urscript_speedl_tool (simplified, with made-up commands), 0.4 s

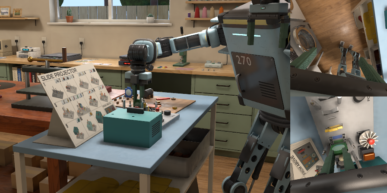R -30 363 1589, 0 100 0, 90 0 -44, 21. L 382 84 1167, 0 100 0, -56 0 83, 110. Base. Camera 1282, 0 22 98, 100 0 0

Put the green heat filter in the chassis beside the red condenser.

right: speedl(in_tool([0.001, 0.000, 0.056, 0.01, -0.02, 0.00]), a=5)
right: rq_move(255)
left: speedl(in_tool([0.000, 0.000, 0.000, 0.00, 0.00, 0.00]), a=5)
left: rq_move(0)
set_base([0.000, 0.000, 0.000])
